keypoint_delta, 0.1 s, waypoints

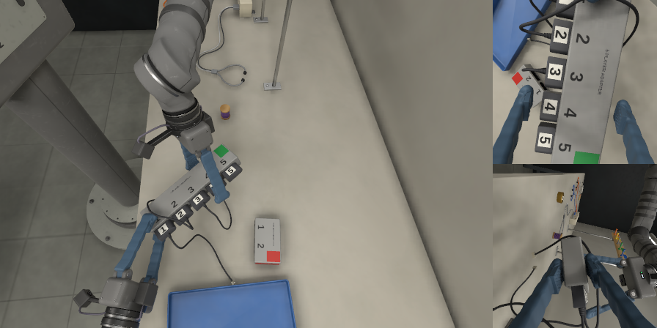R -171 572 147, 15 10 98, -35 -93 14, 29. L -67 541 243, 17 94 -29, -59 33 74, 114. Camera 1499, 4 89 46, 100 -4 0

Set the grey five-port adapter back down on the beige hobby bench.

R500501500496488502503507498 L499499500525487472478514530
